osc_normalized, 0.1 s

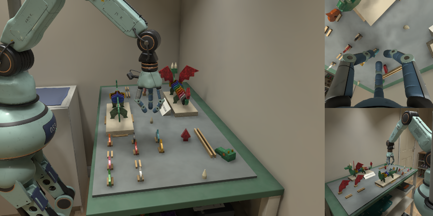R 507 -131 129, 0 0 -100, 92 40 0, 26, tips 0 -21 147, 18 11 147, -18 10 146. Base. Camera 449 -1037 514, 11 91 -39, 99 -11 1

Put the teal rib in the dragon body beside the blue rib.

[0.038, -0.057, -0.059, -0.002, 0.006, -0.109, 0.62, 0.000, 0.000, 0.000, 0.000, 0.000, 0.000, 0.000, 0.000, 0.000, 0.000, 0.000, 0.000]
